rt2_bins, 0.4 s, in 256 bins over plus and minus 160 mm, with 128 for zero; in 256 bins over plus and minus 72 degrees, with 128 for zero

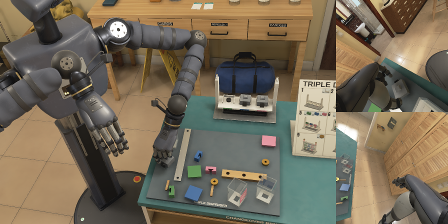R 484 -59 445, 0 0 -100, 100 0 0, 96, tips 15 -12 123, 21 106 124, 4 106 125, -13 107 122, -28 104 102. L 370 160 64, -1 5 -100, -20 98 5, 41, tips 15 -8 124, 15 -85 126, 6 -43 74, -10 -40 65, -21 -39 59. Base. Camera 1115 -275 1123, -60 39 -70, 63 77 -12

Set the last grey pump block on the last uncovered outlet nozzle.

0 128 128 128 128 128 128 0 128 128 128 128 128 128 128 128 128 128 128 128 128 128 128 128 128 116 128 128 128 146 128 128 128 128 128 128 128 128 128 128 128 128 128 128 128 128 128 128
